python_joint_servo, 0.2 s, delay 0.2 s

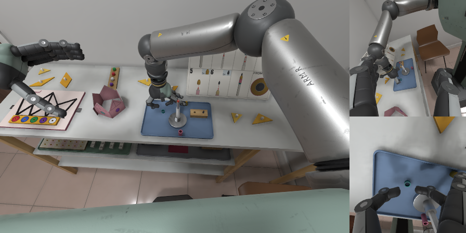R joints 101 -2 -120 73 -65 18 -114, 569 22 40, 1 -3 -100, 18 -98 3, 28, tips 0 -24 129, 23 99 132, 0 22 131, -23 99 132. L joints 26 81 -2 119 -59 58 127, 405 224 362, -4 -93 -36, -90 19 -40, 126, tips 0 76 145, 23 -74 147, 0 -74 147, -23 -74 147. Torso joints 669. Camera 125 -2 604, 56 -4 -83, -7 -100 0
right.servo_j([1.767, -0.043, -2.099, 1.272, -1.130, 0.321, -1.992])
right.gripper.move(0.028)
right.move_thumb(0.000, -0.024, 0.129)
right.move_index(0.023, 0.099, 0.132)
right.move_middle(0.000, 0.022, 0.131)
right.move_ring(-0.023, 0.099, 0.132)
left.servo_j([0.460, 1.417, -0.042, 2.081, -1.025, 1.013, 2.217])
left.gripper.move(0.126)
left.move_thumb(0.000, 0.076, 0.145)
left.move_index(0.023, -0.074, 0.147)
left.move_middle(0.000, -0.074, 0.147)
left.move_ring(-0.023, -0.074, 0.147)
torso.move(0.669)

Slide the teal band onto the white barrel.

right.servo_j([1.764, -0.039, -2.102, 1.303, -1.127, 0.306, -1.997])
right.move_thumb(0.000, -0.023, 0.129)
right.move_index(0.023, 0.102, 0.129)
right.move_ring(-0.023, 0.102, 0.129)
